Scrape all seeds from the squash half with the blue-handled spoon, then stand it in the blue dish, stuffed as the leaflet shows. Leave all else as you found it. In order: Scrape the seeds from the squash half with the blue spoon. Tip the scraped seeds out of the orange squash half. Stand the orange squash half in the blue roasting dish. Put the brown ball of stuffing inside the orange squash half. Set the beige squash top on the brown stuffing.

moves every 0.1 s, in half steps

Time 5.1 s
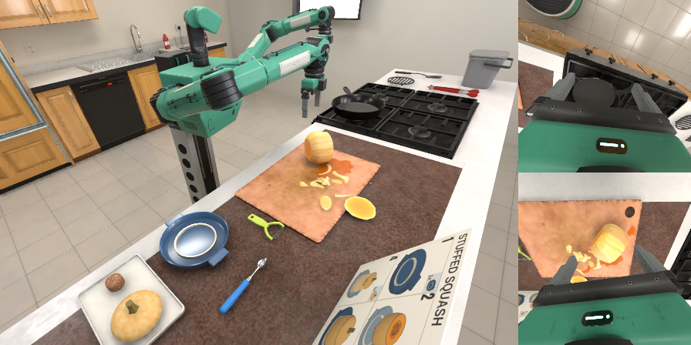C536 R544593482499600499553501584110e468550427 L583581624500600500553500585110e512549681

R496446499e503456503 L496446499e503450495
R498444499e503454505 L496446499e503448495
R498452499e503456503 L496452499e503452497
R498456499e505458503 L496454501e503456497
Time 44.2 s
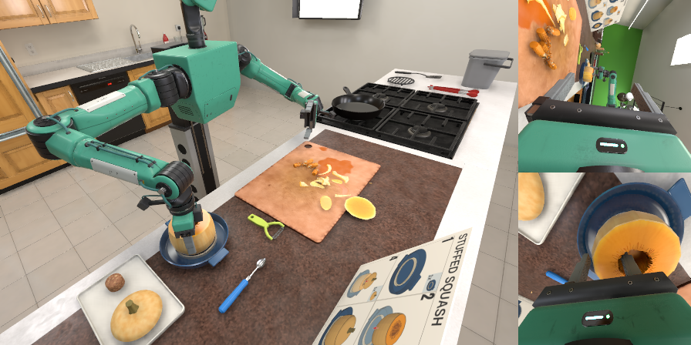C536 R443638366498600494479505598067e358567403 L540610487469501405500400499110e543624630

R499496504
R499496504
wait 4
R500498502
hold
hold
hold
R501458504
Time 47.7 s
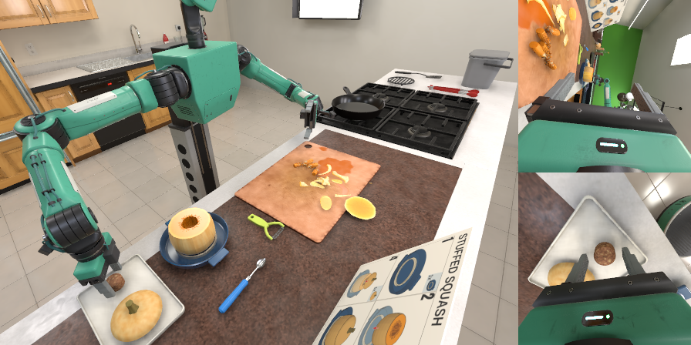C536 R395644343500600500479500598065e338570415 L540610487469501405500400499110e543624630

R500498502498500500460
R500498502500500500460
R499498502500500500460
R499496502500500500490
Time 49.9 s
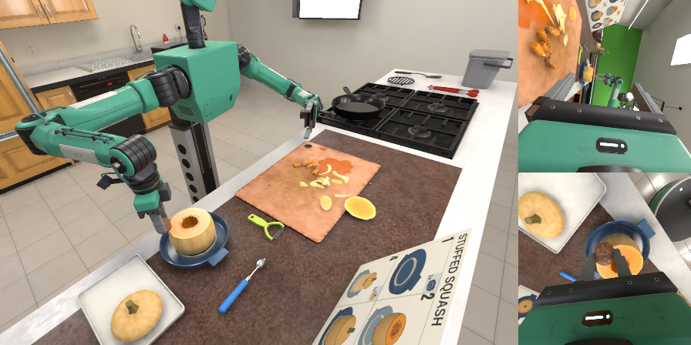C536 R430618368499600499479501598035e346568410 L540610487469500405500400500110e543624630

R584502564
R554502542
R519500520
R499496504
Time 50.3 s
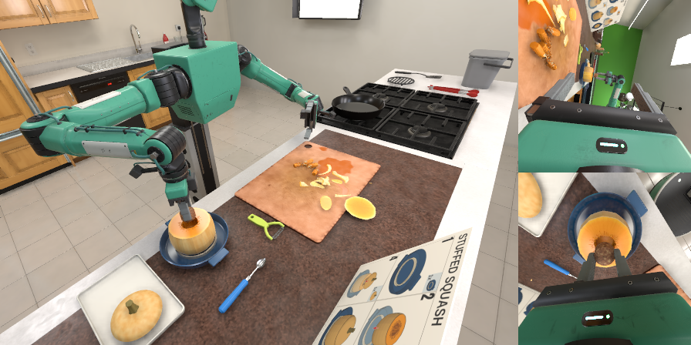C536 R442619377500600500479500598035e352566406 L540610487469500405500400499110e543624630

hold
hold
hold
R500512502
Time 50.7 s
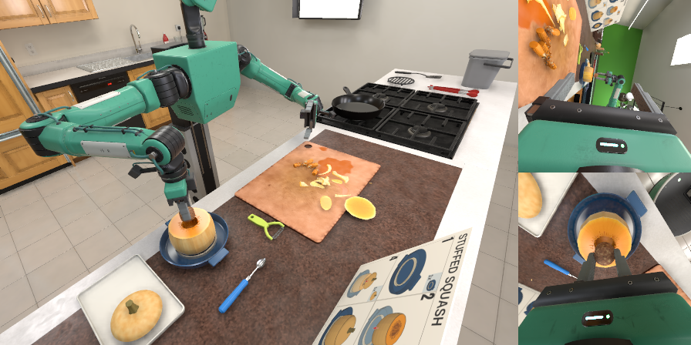C536 R441619377500600500479500598035e352566406 L540610487469501405500400499110e543624630

R498526500
R498530500
R499526502
R499524504
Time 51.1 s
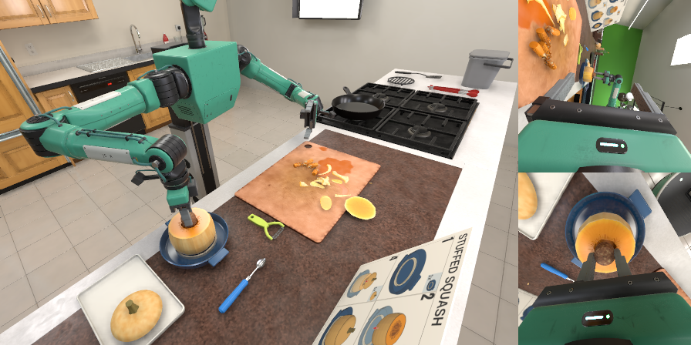C536 R441625376500600500479500598035e352567406 L540610487469501405500400499110e543624630

R499520502
R499512502
hold
hold
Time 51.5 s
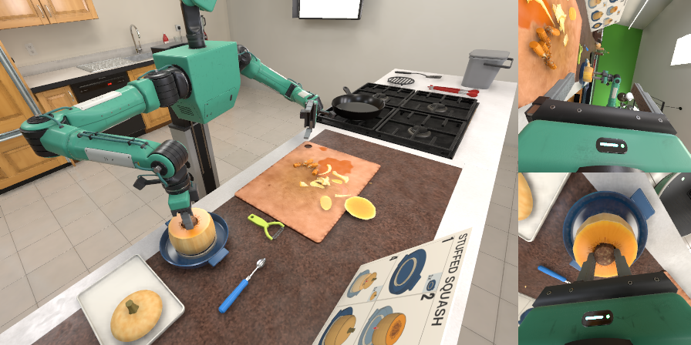C536 R441628376500600500479500598035e352567406 L540610487469501405500400500110e543624630

R499500502500500500513
hold
hold
R500500502
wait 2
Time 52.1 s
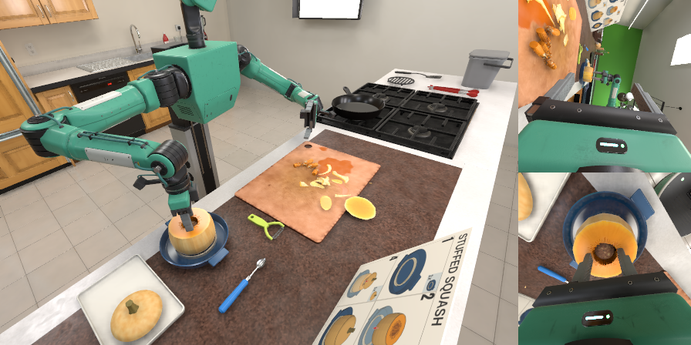C536 R441628376500600500479500598048e352567406 L540610487469500405500400500110e543624630

R491480482
R480464460
R468470438
R459488424
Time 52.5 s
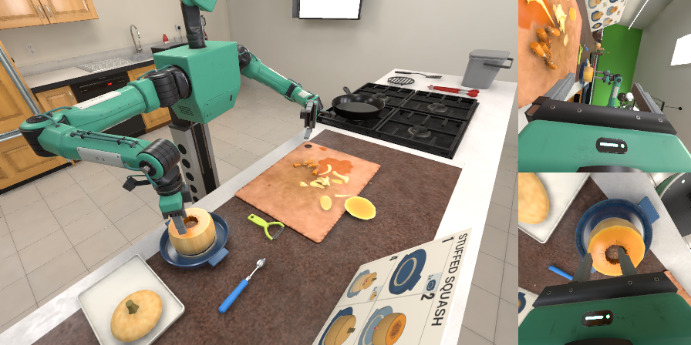C536 R438623369500600500479500598048e351567406 L540610487469500405500400500110e543624630

R455498416
R454502414
R456504414
R456506414498500499503
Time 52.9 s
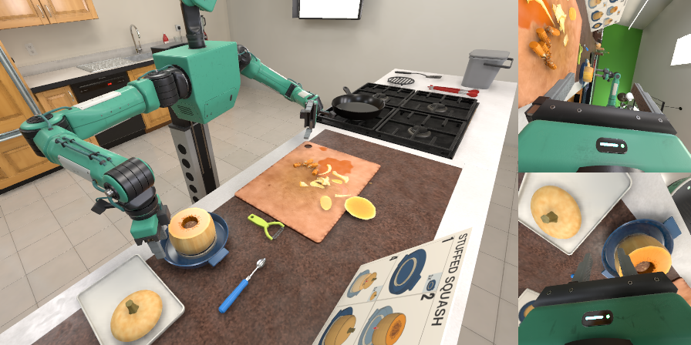C536 R429624350500600501479499598048e353567406 L540610487469501405500400499110e543624630

R457510416
R457512416
R456512414
R460512419
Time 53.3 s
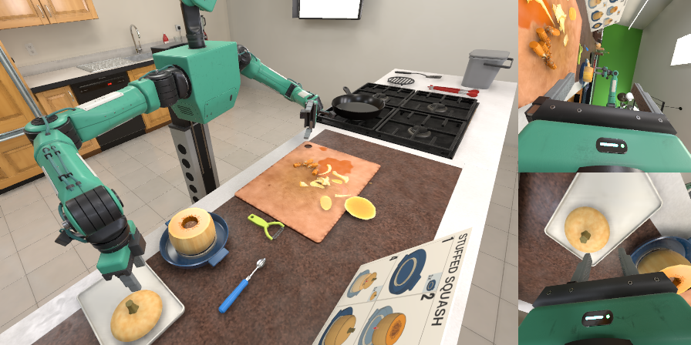C536 R420627332501600501479499598051e358567403 L540610487469501405500400499110e543624630

R473508451
R490502484
hold
hold
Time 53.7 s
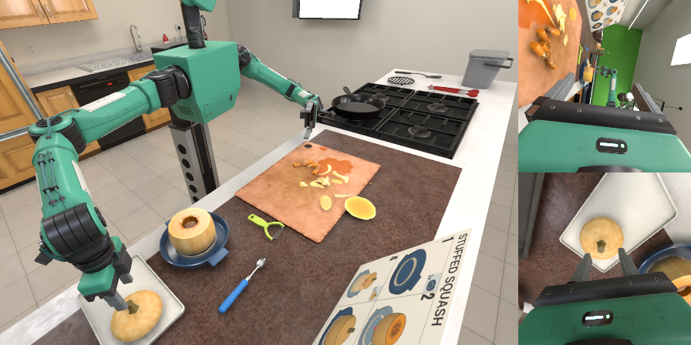C536 R416628326501600500479500598051e361567401 L540610487469501405500400499110e543624630

hold
hold
hold
R502498501
hold
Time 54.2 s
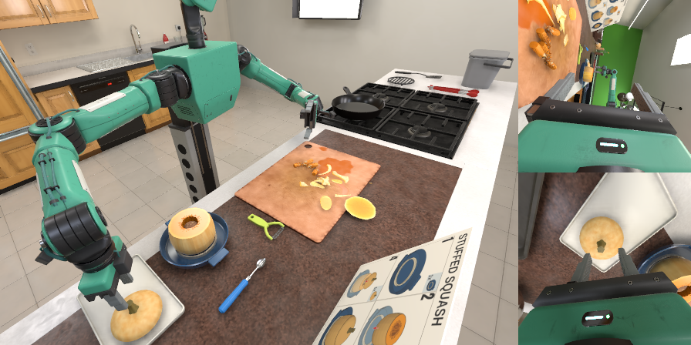C536 R417628325501600500479500598051e361567401 L540610487469501405500400499110e543624630

R501496504
hold
hold
R499524496499500502500
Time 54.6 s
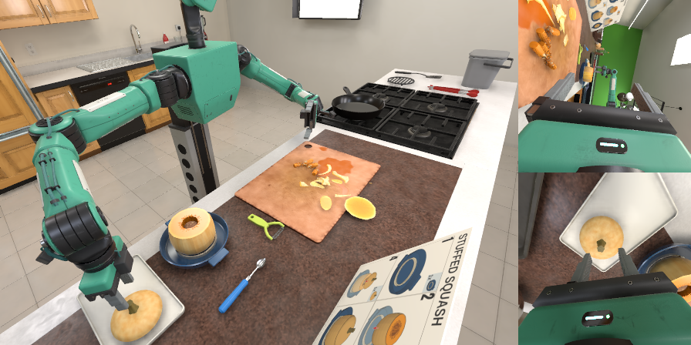C536 R417628326501600500479500598051e361567401 L540610487469501405500400499110e543624630

R500550490e524502488
R502560491e524502488
R499550496
R499530502
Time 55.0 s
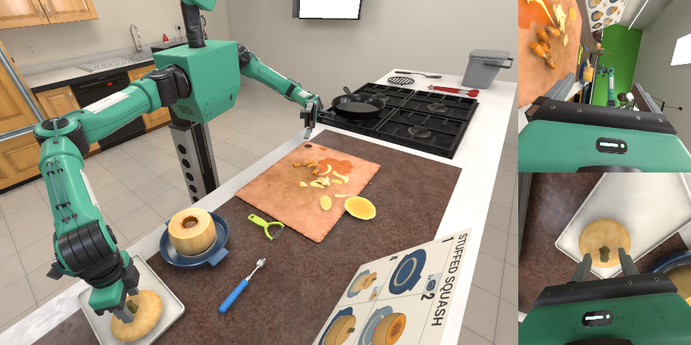C536 R417640323500600500479500598051e365568400 L540610486469501405500400499110e543624630

hold
hold
R499496502500500500460
R500496502500500500460
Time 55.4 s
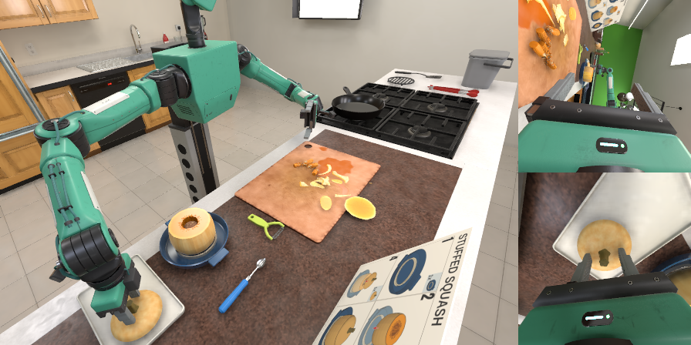C536 R417641324500600500479500598050e365568400 L540610487469500405500400500110e543624630

R500496502500500500460
R499496504500500500472
hold
hold
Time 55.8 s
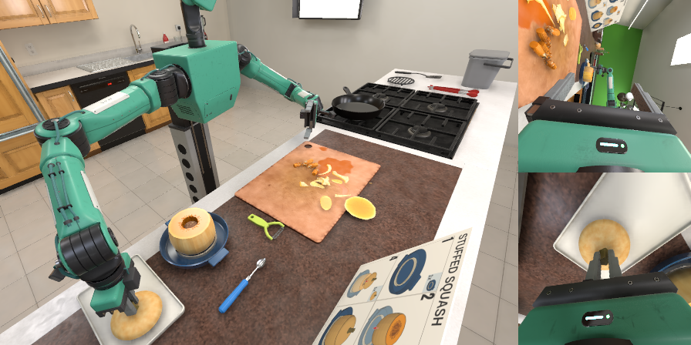C536 R417640324500600500479500598014e365568400 L540610487469500405500400500110e543624630

hold
hold
R502462508
R506424515
R515408535
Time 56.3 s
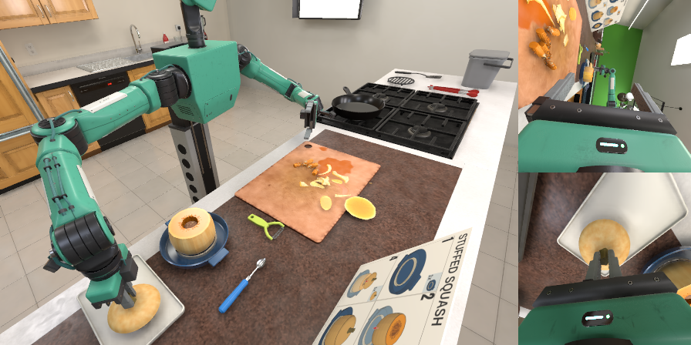C536 R418631325500600500479500598014e363567401 L540610486469501405500400499110e543624630

R525416558
R532430570
R535440576
R539452583
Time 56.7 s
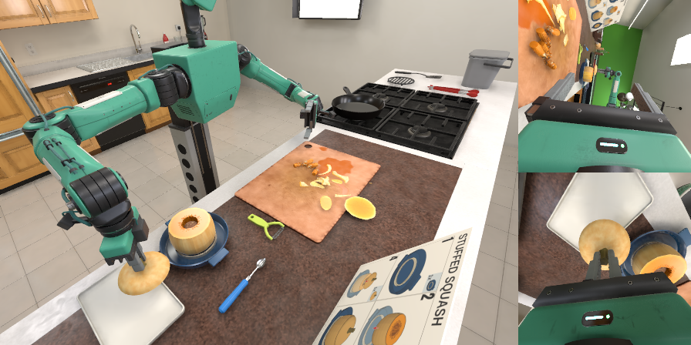C536 R424618339499600499479501598014e356566404 L540610487469500405500400500110e543624630

R540464587
R541478591
R542490595502500500500
R542498597
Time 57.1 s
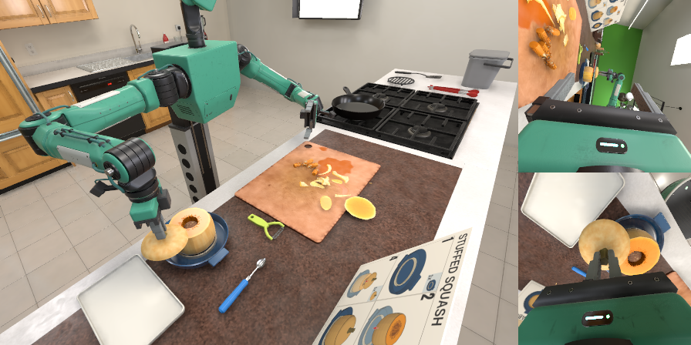C536 R433614358499600499479501598014e352566406 L540610487469500405500400500110e543624630

R542500595
R542500595
R540502589
R527502559
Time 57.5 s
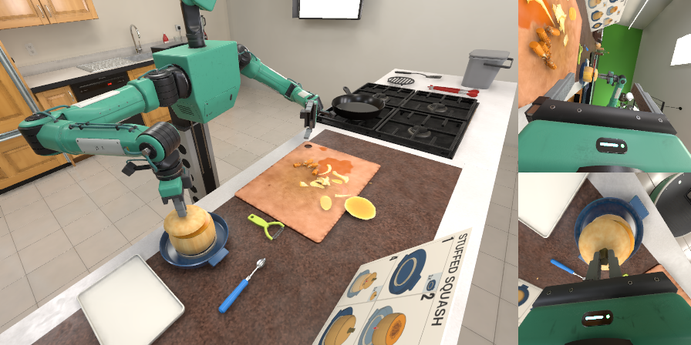C536 R441615376499600499479501598014e352566406 L540610487469500405500400500110e543624630

hold
hold
R499496502
R499498504
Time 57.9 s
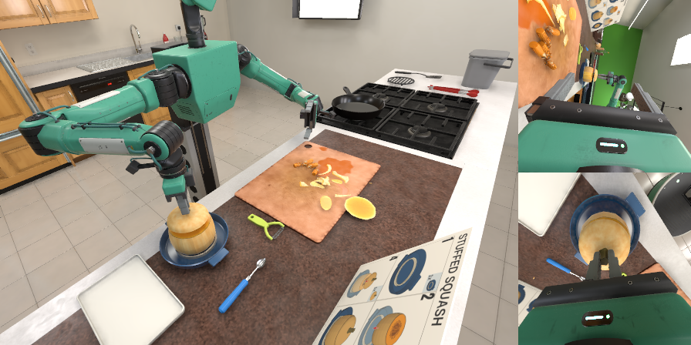C536 R441615377500600500479500598014e352566406 L540610486469501405500400499110e543624630

R501508504
R500520502
R499524502
R499520502
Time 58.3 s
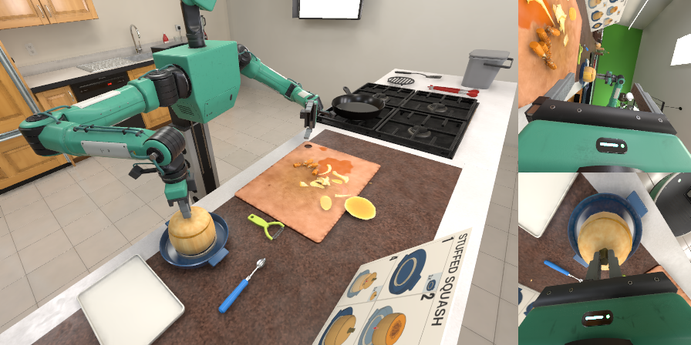C536 R441620377499600500479500598014e352566406 L540610486469501405500400499110e543624630

R499510504
hold
hold
hold
R499502502500500500531
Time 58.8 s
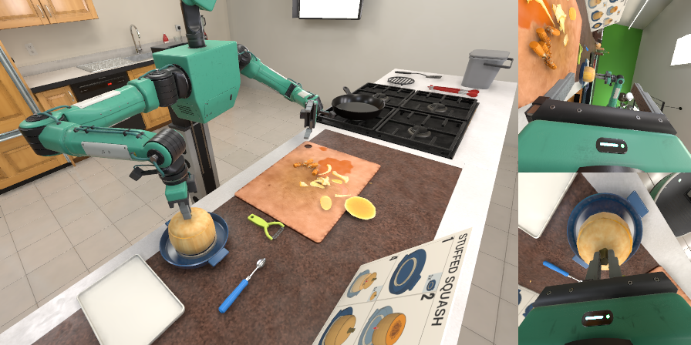C536 R441621377500600500479500598014e352566406 L540610487469501405500400499110e543624630

hold
hold
hold
hold
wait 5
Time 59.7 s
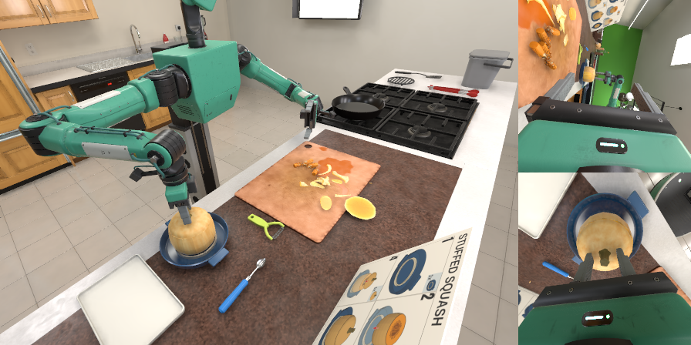C536 R441621377500600500479500598045e352566406 L540610487469501405500400499110e543624630

R499462504
R498428507
R491410513
R484410518
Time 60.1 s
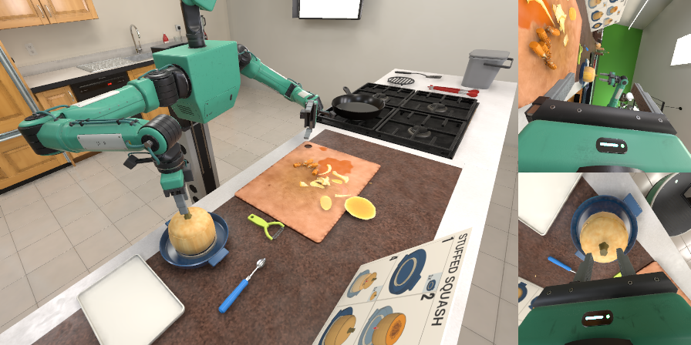C536 R440610377500600500479500598045e352565406 L540610487469500405500400499110e543624630

R475408525
R472414528
R480446519
R492478510
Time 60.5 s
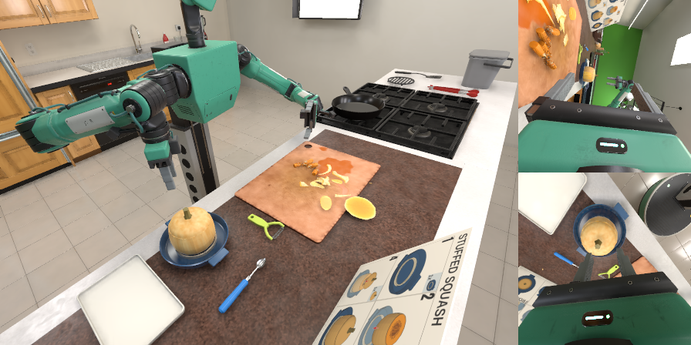C536 R436594382500600499479501598045e349565408 L540610487469500405500400500110e543624630

hold
hold
hold
hold
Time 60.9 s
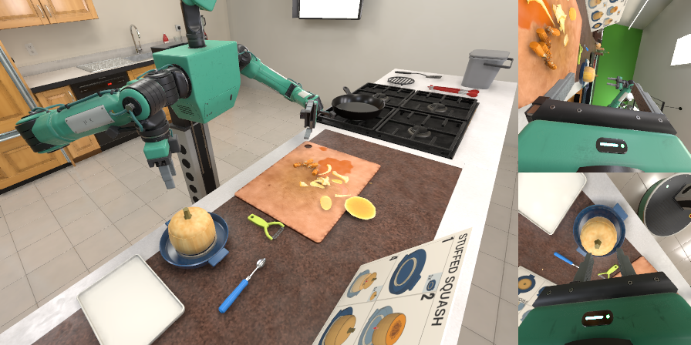C536 R436593382500600500479500598045e349565407 L540610486469501405500400499110e543624630

hold
hold
hold
hold
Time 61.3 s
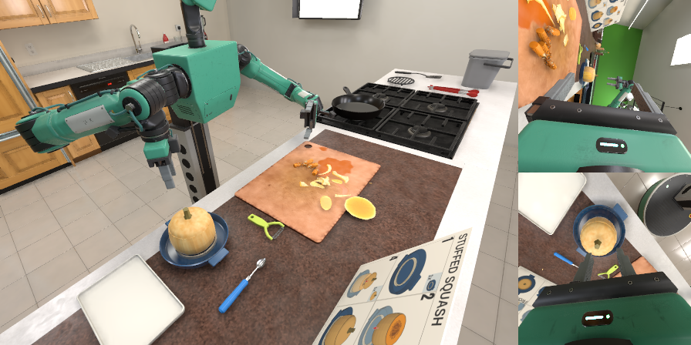C536 R436594382500600500479500598045e349565407 L540610487469501405500400499110e543624630

hold
hold
hold
hold
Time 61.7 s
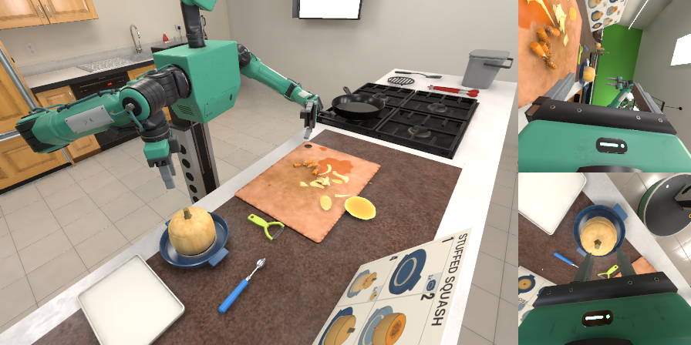C536 R436594382500600500479500598045e349565407 L540610487469501405500400499110e543624630

done
